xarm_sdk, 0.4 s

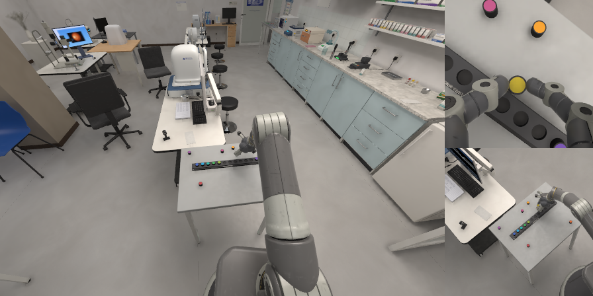R 795 100 78, 36 31 -88, 72 -69 5, 20, tips 0 -24 176, 30 107 170, 0 19 177, -30 112 168. Camera 21 163 898, 70 5 -72, 8 -100 0
arm.set_servo_cartesian([795.4, 100.1, 78.5, 176.6, -28.2, 47.7])
arm.set_gripper_position(110)
arm.move_thumb(0.0, -24.4, 175.6)
arm.move_index(30.3, 107.3, 169.8)
arm.move_middle(0.0, 18.7, 177.4)
arm.move_ring(-30.3, 112.0, 167.5)

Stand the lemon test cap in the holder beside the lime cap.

arm.set_servo_cartesian([746.8, 179.2, 71.9, 177.1, -28.0, 62.9])
arm.set_gripper_position(27)
arm.move_thumb(0.0, -20.0, 174.4)
arm.move_index(30.3, 100.3, 173.8)
arm.move_middle(0.0, 13.1, 175.5)
arm.move_ring(-30.3, 111.7, 167.9)
